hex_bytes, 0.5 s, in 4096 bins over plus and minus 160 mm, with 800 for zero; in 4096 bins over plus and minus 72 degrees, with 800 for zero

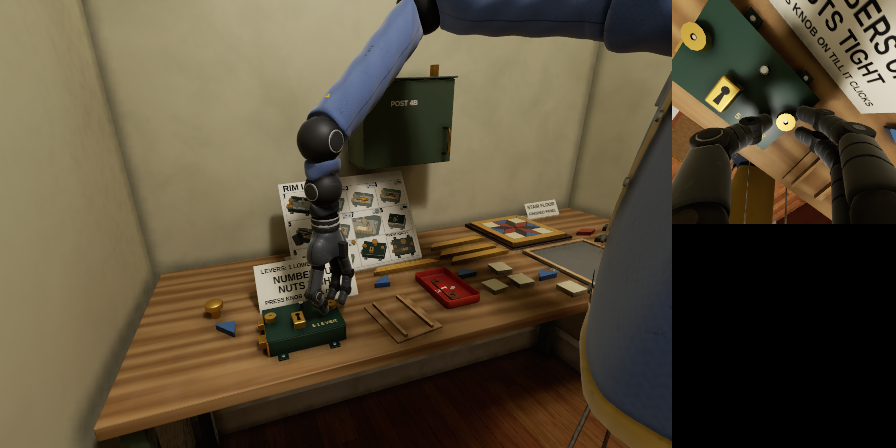R -34 420 659, 0 100 1, 53 -1 85, 30, tips 0 -27 176, 15 26 178, -15 26 178. Base. Camera 484, -2 34 94, 100 5 0

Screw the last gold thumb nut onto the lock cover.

7E68097FE803800223CD5800800800800800800800800800800800800
